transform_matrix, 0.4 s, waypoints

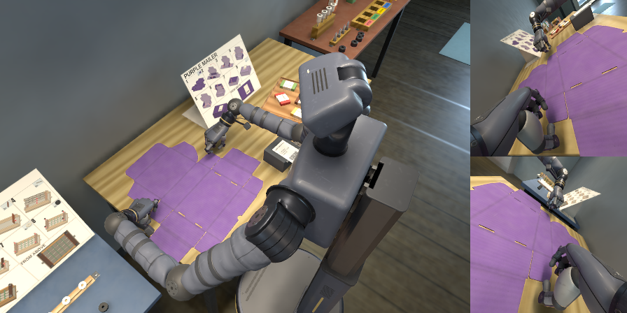R 546 -195 32, 5 15 -99, 30 94 16, 17, tips 17 25 106, 17 69 108, 6 43 75, -10 40 66, -21 39 59. L 565 202 33, 4 -15 -99, -21 96 -16, 17, tips 17 -24 106, 17 -70 108, 6 -43 74, -10 -40 66, -22 -39 60. Base. Camera -32 545 1161, 34 -53 -78, -85 -53 0
right matrix: -0.953 0.298 0.048 0.546 0.302 0.941 0.154 -0.195 0.001 0.161 -0.987 0.032; gripper: 0.017; thumb: 0.017 0.025 0.106; index: 0.017 0.069 0.108; middle: 0.006 0.043 0.075; ring: -0.010 0.040 0.066; little: -0.021 0.039 0.059
left matrix: -0.977 -0.211 0.037 0.565 -0.214 0.965 -0.154 0.202 -0.003 -0.158 -0.987 0.033; gripper: 0.017; thumb: 0.017 -0.024 0.106; index: 0.017 -0.070 0.108; middle: 0.006 -0.043 0.074; ring: -0.010 -0.040 0.066; little: -0.022 -0.039 0.060
base: 0.000 0.000 0.000

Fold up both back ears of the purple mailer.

right matrix: -0.954 0.296 0.048 0.548 0.300 0.942 0.150 -0.195 -0.001 0.158 -0.987 0.023; thumb: 0.017 0.024 0.106; index: 0.017 0.069 0.107
left matrix: -0.977 -0.211 0.037 0.566 -0.214 0.965 -0.153 0.199 -0.003 -0.158 -0.987 0.023; index: 0.017 -0.069 0.108; middle: 0.006 -0.043 0.075; ring: -0.011 -0.040 0.066; little: -0.021 -0.039 0.060
